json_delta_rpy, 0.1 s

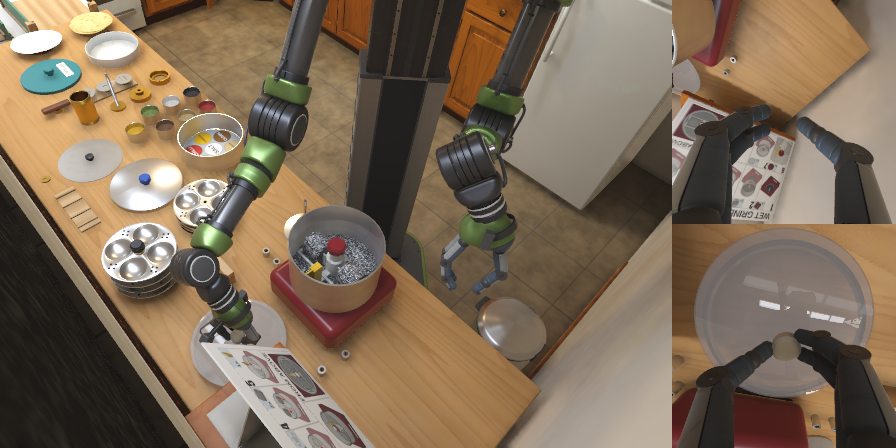R 604 -381 64, 1 0 -100, -46 -89 0, 21, tips 0 -19 144, 12 19 146, -12 20 146. L 604 57 337, 33 -11 -94, 28 96 -1, 28, tips 0 23 146, 12 -23 147, -12 -22 146. Base. Camera 1045 -207 1064, -61 3 -79, -2 100 5

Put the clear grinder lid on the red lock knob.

{"right": {"position": {"x": -5.5, "y": -7.4, "z": 19.7}, "rotation": {"roll": 0.0, "pitch": 0.0, "yaw": -0.4}, "grip": 0.05, "thumb": {"thumb_x": 0.0, "thumb_y": 2.7, "thumb_z": -1.3}, "index": {"index_x": 0.0, "index_y": -3.0, "index_z": -1.0}, "middle": {"middle_x": 0.0, "middle_y": -2.9, "middle_z": -1.0}}, "left": {"position": {"x": -0.3, "y": 0.0, "z": 0.2}}}
